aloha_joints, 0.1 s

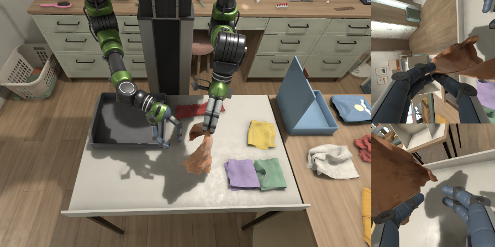R joints -19 -18 101 79 -48 47, 454 22 186, 66 43 -61, 21 -89 -39, 31, tips 0 -24 145, 12 23 147, -12 23 147. L joints -8 -14 134 3 -101 -9, 488 136 331, 81 -26 -52, -49 16 -86, 0, tips 0 5 145, 12 -4 146, -12 -4 147. Torso joints 801. Base. Camera 828 35 868, -55 5 -83, 4 100 3
[-0.143, -0.242, 2.335, 0.053, -1.765, -0.155, 0.00, 0.000, 0.005, 0.145, 0.012, -0.004, 0.146, -0.012, -0.004, 0.147, -0.339, -0.317, 1.767, 1.385, -0.833, 0.825, 0.24, 0.000, -0.024, 0.145, 0.012, 0.023, 0.147, -0.012, 0.023, 0.147, 0.801, 0.000, 0.000, 0.000]

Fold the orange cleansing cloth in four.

[-0.144, -0.243, 2.335, 0.053, -1.765, -0.155, 0.00, 0.000, -0.010, 0.137, 0.012, 0.008, 0.140, -0.012, 0.008, 0.140, -0.315, -0.335, 1.780, 1.374, -0.887, 0.763, 0.25, 0.000, -0.024, 0.145, 0.012, 0.023, 0.147, -0.012, 0.024, 0.146, 0.801, 0.000, 0.000, 0.000]
